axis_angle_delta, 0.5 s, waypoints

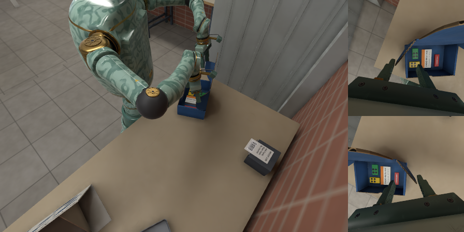R 430 -143 211, 23 5 -97, 19 -98 -1, 58. L 444 120 209, 21 -8 -97, -33 -94 1, 57. Base. Camera 428 -727 836, -12 57 -81, 98 18 -2

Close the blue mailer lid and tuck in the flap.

right position: -0.7 -6.3 0.6; rotation: 0.24 -0.17 0.96 40.1; gripper: 5.9
left position: 0.2 6.2 0.8; rotation: -0.27 -0.14 -0.95 40.2; gripper: 6.0
base: 0.0 0.0 0.0
